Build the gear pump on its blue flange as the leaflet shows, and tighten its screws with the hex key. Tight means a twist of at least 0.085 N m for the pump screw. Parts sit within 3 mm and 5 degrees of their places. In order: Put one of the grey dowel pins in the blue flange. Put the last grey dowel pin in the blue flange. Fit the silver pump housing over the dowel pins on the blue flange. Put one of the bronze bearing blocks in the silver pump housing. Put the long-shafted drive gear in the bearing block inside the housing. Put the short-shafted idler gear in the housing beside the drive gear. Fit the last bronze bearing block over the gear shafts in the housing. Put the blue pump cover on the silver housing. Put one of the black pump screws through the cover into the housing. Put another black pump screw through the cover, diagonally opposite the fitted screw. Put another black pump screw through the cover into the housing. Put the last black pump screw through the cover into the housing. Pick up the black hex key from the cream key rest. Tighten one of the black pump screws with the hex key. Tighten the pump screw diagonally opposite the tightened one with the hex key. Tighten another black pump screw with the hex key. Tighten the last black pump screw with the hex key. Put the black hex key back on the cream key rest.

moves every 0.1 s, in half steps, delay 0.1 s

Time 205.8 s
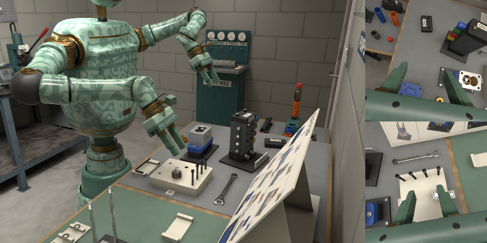C520 R498598448554581476459501409039e400545438 L534569541552582475456500410067e518506625

hold
hold
hold
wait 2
R502498501
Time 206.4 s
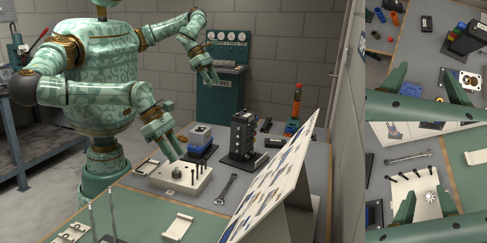C520 R497600445552581475457500410039e400545438 L534569541552582475456500410067e518506625

hold
hold
hold
R499508502501500498484
R500520500
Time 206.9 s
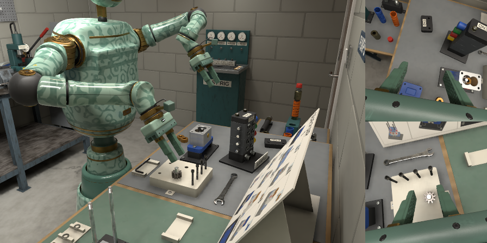C520 R497601445553581475457500410039e400546438 L534569541552582475456500410067e518506625

R498524499
R500522500
R500522500
R500520500
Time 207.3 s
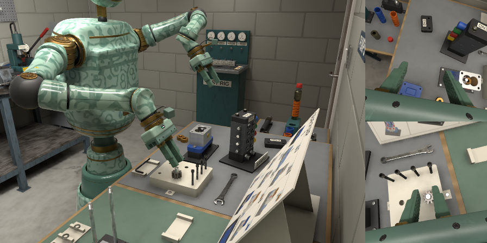C520 R497606445553581475457500410023e400547439 L534569541552582475456500410067e518506625

R499516502
R497512501
hold
hold
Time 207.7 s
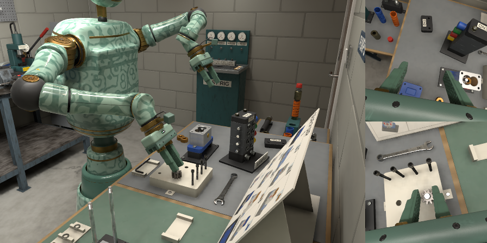C520 R497609445553581475457500410023e400549439 L534569541552582475456500410067e518506625

hold
R500500500500500500477
hold
hold
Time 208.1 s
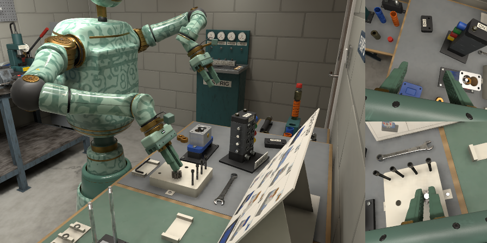C520 R497609445553581475457500410011e400549439 L534569541552582475456500410067e518506625

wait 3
R499482502 L508500520
R501462504 L520500541
R504446520498502499500 L528498560
R507442541500506500500 L532498572
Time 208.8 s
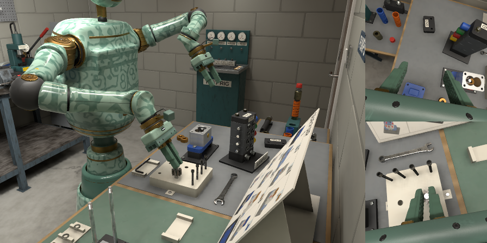C520 R497604446553581475456500410011e401547439 L537569547552582475456500410067e518507633

R513444568500510500500 L529498565
R519450593500514500500 L522500548
R521458606500518500500e590486520 L513500523
R521466611500520500500 L504498508
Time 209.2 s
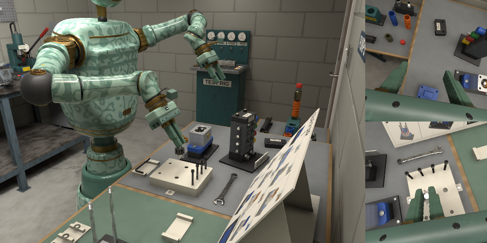C520 R500594459551581471450500413011e409545440 L542569559552582474456500410067e517509644

R523472611500520500500
R522476615500520500500
R520482615500518500500
R520488608500514500500
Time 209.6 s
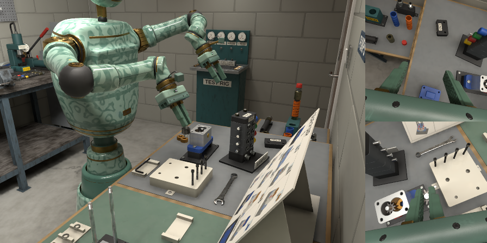C520 R505588483546581464438500422011e432542449 L543569559552582475456500410067e516509644

R517496586502510501500
R511502561502506501500
R504502531
R499500510
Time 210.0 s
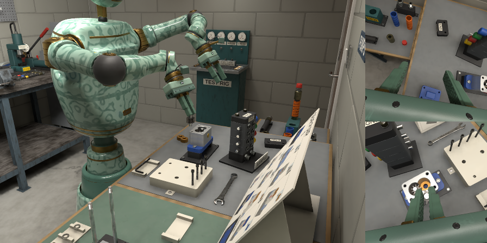C520 R509587502543581460432500427011e449538462 L543569560552582475456500410067e516509644

hold
R498500499
R500500500500502500500
hold
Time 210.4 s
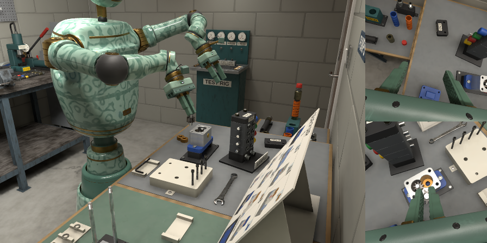C520 R509587503543581460432500427011e450538462 L543569559552582475456500410067e516509644

R503498497
R510500489
R517502482500498500500
R522502480
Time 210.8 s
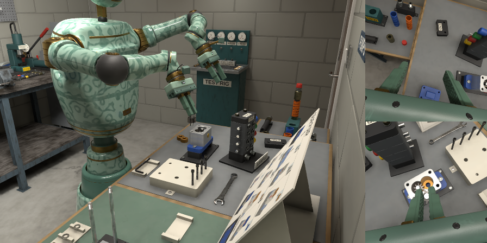C520 R510587502542581460431500428011e450538463 L543569560552582475456500410067e516509645

R522500480
R519500481500500500500
R514502484
R510502491
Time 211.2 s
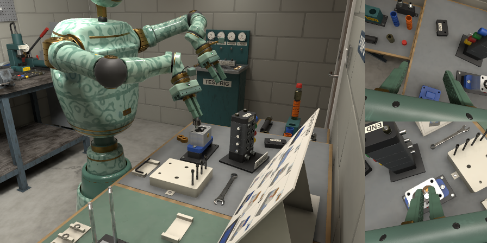C520 R515588498542581460432500427011e449540462 L543569559552582475456500410067e516509645

R506506496
R503516499
R500524500
R497526501
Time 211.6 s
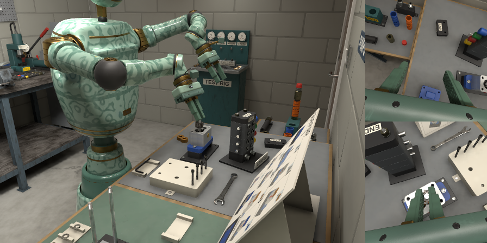C520 R517590496542581460432500427011e448542462 L543569559552582475456500410067e516509645

R497524501
R498524499
R500522500
R500516500
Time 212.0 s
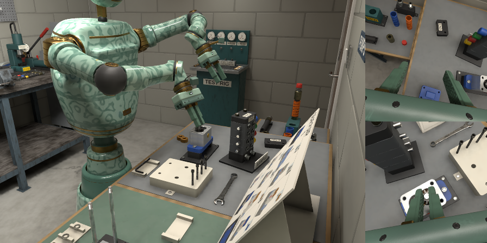C520 R517596496542581460432500427011e448545462 L543569559552582475456500410067e516509644

R497508501
R497502501
hold
hold
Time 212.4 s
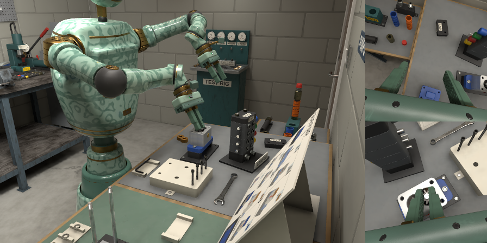C520 R517598496542581460432500427011e448547462 L543569559552582475456500410067e516509644

R500500500500500500510
R500498500500500500508
hold
hold
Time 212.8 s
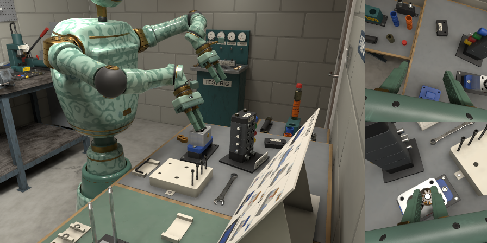C520 R517598496542581460432500427019e448547462 L543569559552582475456500410067e516509644

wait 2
R497490501
R497474501
R494464513500488500540
R483462537500470500540
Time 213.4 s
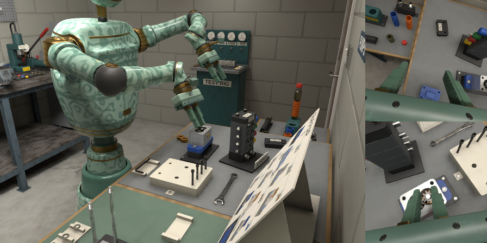C520 R517595497543581461433500426020e448545462 L543569559552582475456500410067e516509644

R472478564499444502540
R463502591499416502526
R457528602500398500500
R455550601502390501500
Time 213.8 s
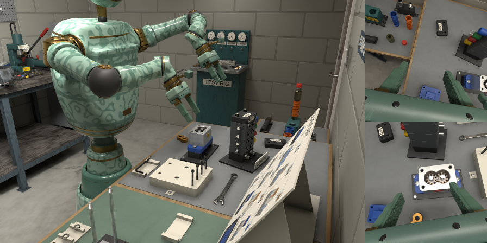C520 R509594515557582491487499401085e442549457 L543569560552582475456500410067e516509645

R461566584502398501500
R467578567500408500500
R476574545500428500500
R488558523502456501500
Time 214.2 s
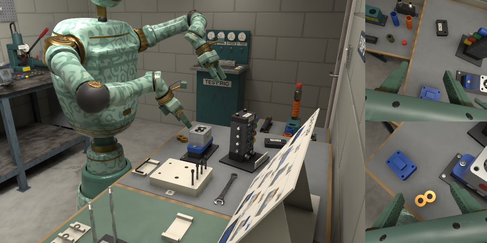C520 R502607529551582525546499411085e436557455 L543569559552582475456500410067e516509645

R495536509503478499500
hold
hold
R498500499
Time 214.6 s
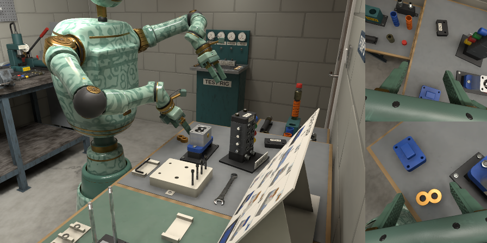C520 R501613531547582533559499419085e434560455 L543569559552582475456500410067e516509645

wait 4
R498500499
hold
hold
hold
R500508500499500502490
R500518500
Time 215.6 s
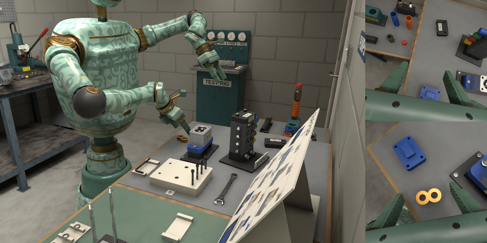C520 R501614531547582533559499419085e433560454 L543569559552582475456500410067e516509644

R500522500
R500520500500498500500
R497518501
R497516501
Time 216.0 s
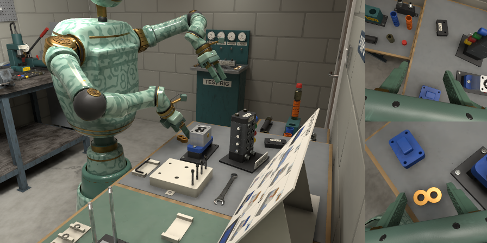C520 R501619531546582534560500420075e433562455 L543569559552582475456500410067e516509644

R500514500
R500510500
R500506500
hold
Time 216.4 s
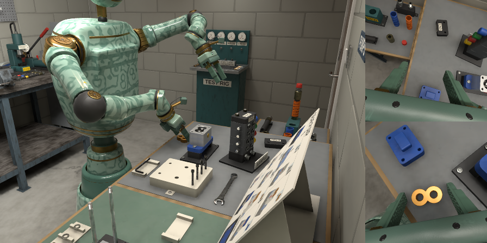C520 R501621531546582534560500420075e433564456 L543569559552582475456500410067e516509644

hold
R497498501500500500460
R497498501500500500460
R500500500500500500460
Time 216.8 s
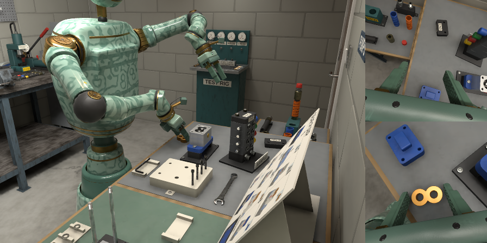C520 R501621531546582534560500420057e433564456 L543569559552582475456500410067e516509644

R500500500500500500490
R500500500500500500490
R500500500500500500490
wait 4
R500488500
R500472500500504500500
R503450492501520498500
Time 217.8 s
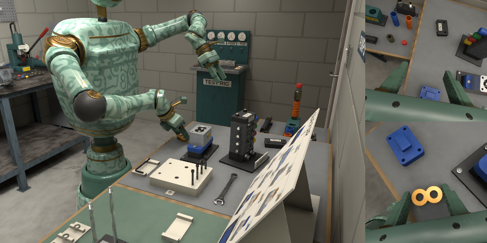C520 R501619531546582533559500419057e433563455 L543569559552582475456500410067e516509644

R508432482500542500500
R517418457499570502500
R525412432500594500500
R532420414500604500500
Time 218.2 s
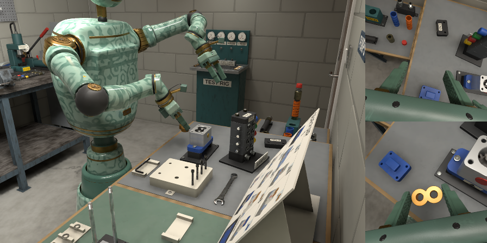C520 R504605524555583513523500403057e435559455 L543569559552582475456500410067e516509645

R532436407498598499500
R525462420498574499500
R518484441498546499500
R509496467500522500500
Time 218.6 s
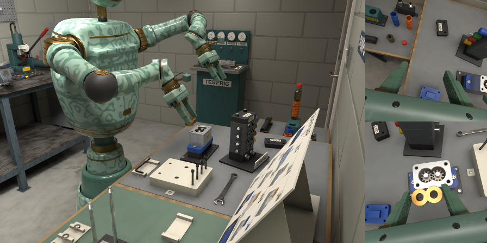C520 R510594506552582478462500408057e442549457 L543569560552582475456500410067e516509644

hold
hold
R499498502498500499500
hold
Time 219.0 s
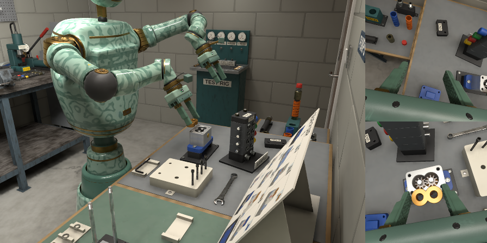C520 R511594503551582475456500410057e442548457 L543569559552582475456500410067e516509644

hold
R511502493
R521504488
R527504488
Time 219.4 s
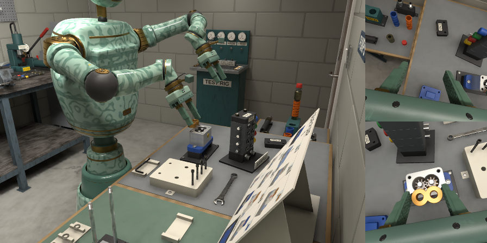C520 R512594503551582475456500410057e442549457 L543569559552582475456500410067e516509644

R527502488e502512505
R522502491
R515504493
R508504496
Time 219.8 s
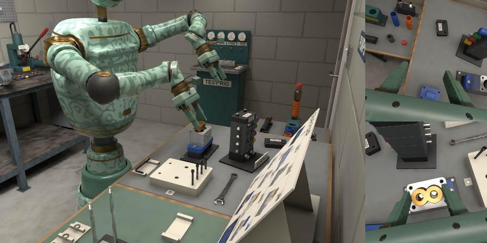C520 R518596500551582475456500410057e443550458 L543569559552582475456500410067e516510645

R500504500
R497506501
R497508501
R498508499
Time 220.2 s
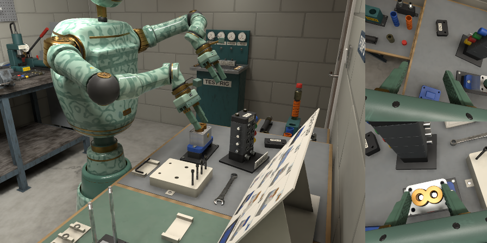C520 R518597500551582475456500410057e443551459 L543569559552582475456500410067e516509645

R500508500
hold
hold
hold
R500500500500500500510 L508484520
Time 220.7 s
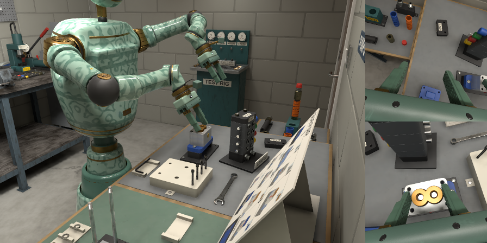C520 R518598500551582475456500410057e443552459 L543569559552582475456500410067e516510645

L518466540e481486544
R499498502 L526450560
R497496501 L533440570
R497484501 L529448563
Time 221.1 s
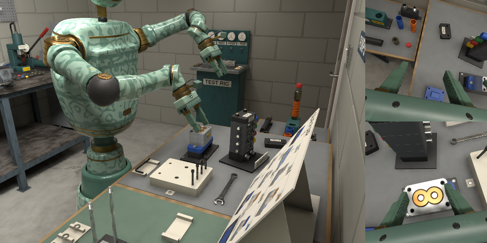C520 R519598500551582475456500410067e443552459 L546562567552582475456500410067e513508653

R499472504500500500540 L522460548
R502470526500500500540 L511478525
R503474554500502500514
R502492581498504499500
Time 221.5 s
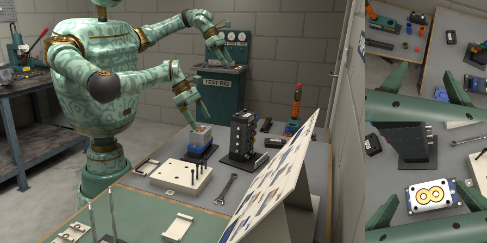C520 R519594502551582475457500410107e445550460 L551554577552582474456500410067e508508662

R504508601498506499500
R505520609501508498500
R504528611501508498500
R502536606501506498500
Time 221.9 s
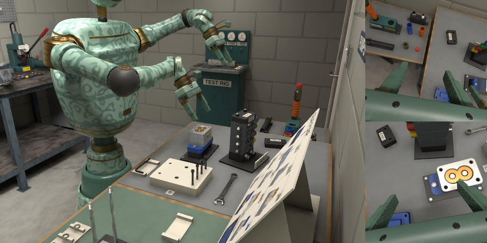C520 R520595522550582472452500412110e457549474 L551554577552582475456500410067e508508662

R501540602501506498500
R502546594501506498500
R502552581500504500500
R501548553
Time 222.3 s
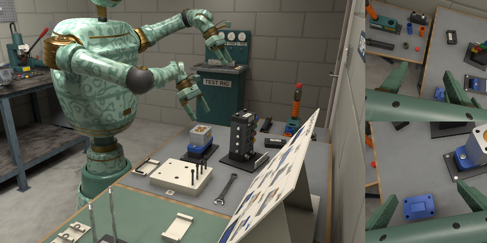C520 R521606547549581469447500415110e466555500 L551554577552582475456500410067e508508662

R500538525501500498500 L500498500
R499522508501500498500
hold
hold
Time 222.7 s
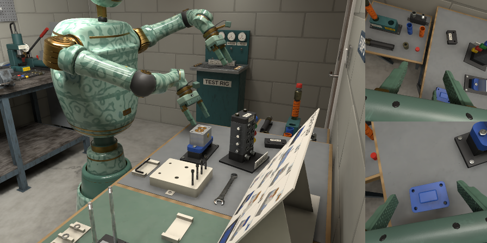C520 R521612552550581469447500415110e465558504 L551554577552582475456500410067e508508662

hold
R500510500500500500492
R500518500
R500522500
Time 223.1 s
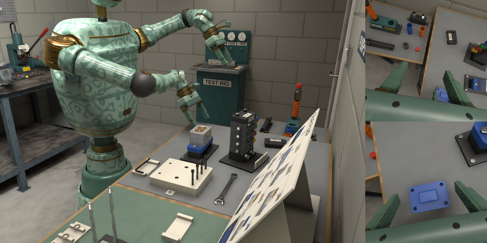C520 R521615552549581469447500415102e465560504 L551554577552582475456500410067e508508662

R500522500
R500524500
R498526499
R498522499
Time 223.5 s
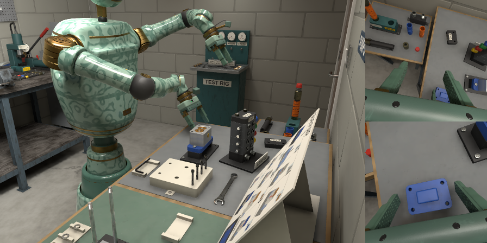C520 R521619552549581469447500415102e464562505 L551554577552582475456500410067e508508662

R500516500
R499508502
R498502499
hold
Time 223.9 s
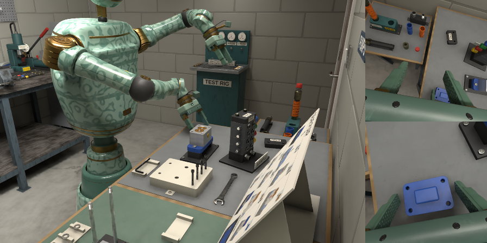C520 R521622553550581469447500415102e464563506 L551554577552582475456500410067e508508662

R498500499500500500460
R500500500500500500460
R500498500500500500460
R500498500500500500490
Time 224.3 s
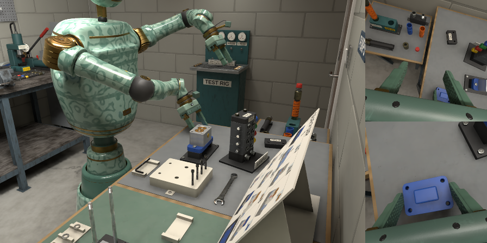C520 R521622552549581469447500415084e464564505 L551554577552582475456500410067e508508662

R500498500500500500490
R500498500500500500490
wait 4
R498486499
R498472499
R499452497
R495432490501498498500
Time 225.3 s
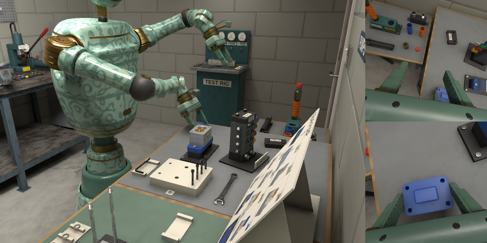C520 R521619552549581469447500415084e464562505 L551554577552582475456500410067e508508662

R490416467501496498500
R486412442498496499500
R483420420498494499500
R479436406500494500500
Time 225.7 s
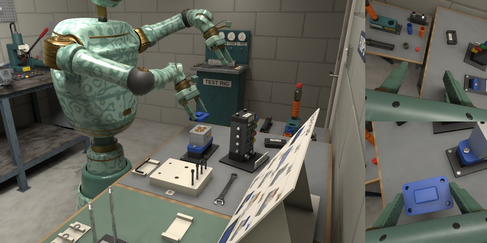C520 R519602543551581471450500414084e465554495 L551554577552582475456500410067e508508662

R474452396500494500500
R474464390498494499500
R472478389497494501500
R474488396
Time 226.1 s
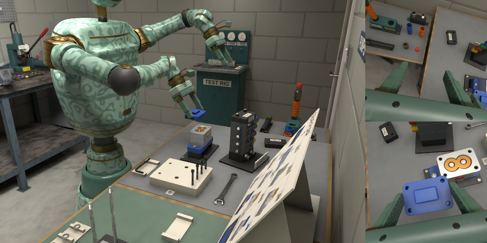C520 R514593521552581473454500411084e456548472 L551554577552582475456500410067e508508662

R480498415498498499500
R485506440
R491504470500498500500
hold
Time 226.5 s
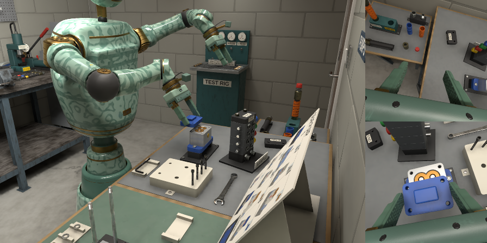C520 R509594504552581474456499410084e443548458 L551554577552582475456500410067e508508662

hold
hold
R510500495
R523504489499500497500
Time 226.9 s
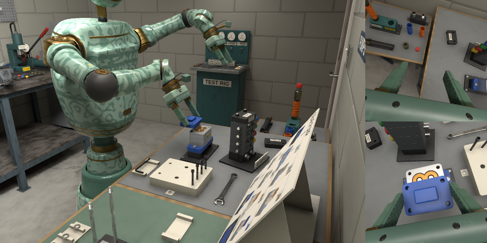C520 R511594504552581474457500410084e442549457 L551554577552582475456500410067e508508662

R530506485
R530504485
R523504489
R515504493
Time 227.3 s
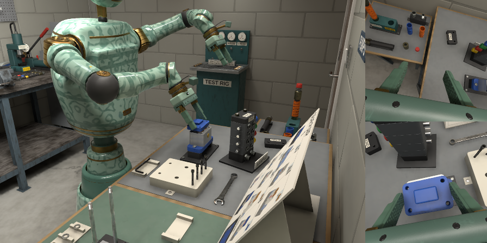C520 R517596501553581474456499410084e443550458 L551554577552582475456500410067e508508662

R507502498
R500502500
R497502501
R497502501
